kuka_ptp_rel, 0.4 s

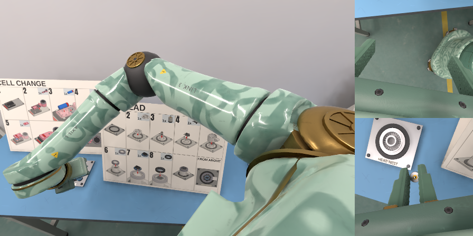R joints 98 6 -116 91 -144 90 92, 524 -28 104, 44 -19 -88, -40 -92 0, 14. L joints 72 61 -63 131 -125 90 -29, 411 173 221, 20 -39 -90, -93 -36 -5, 110. Torso joints 324. Base. Head -48 44. Camera 127 -60 584, 48 -53 -69, -74 -67 0

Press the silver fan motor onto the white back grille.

R: PTP_REL {A1 0.02, A2 -0.07, A3 0.00, A4 0.00, A5 0.00, A6 0.06, A7 0.02}
R: GRIP(0.0)
L: PTP_REL {A1 -0.05, A2 0.12, A3 0.05, A4 0.06, A5 0.06, A6 -0.07, A7 -0.03}
SET_base({forward 7.5, left 4.9, turn_left -0.02})
